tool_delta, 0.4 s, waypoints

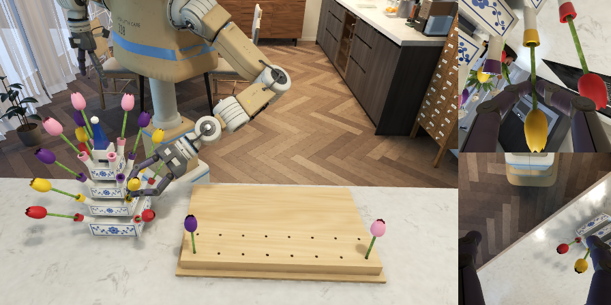R -441 374 962, 0 100 0, 73 0 -69, 126, tips 0 -74 146, 0 74 147. L -236 513 573, -78 45 -44, 63 54 -55, 1, tips 0 8 146, 0 -9 147. Base. Camera 714, 0 57 82, 100 0 0

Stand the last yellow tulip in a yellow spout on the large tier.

R500500500500500500500 L502500501500500500499t500498499i500503499 B500500500
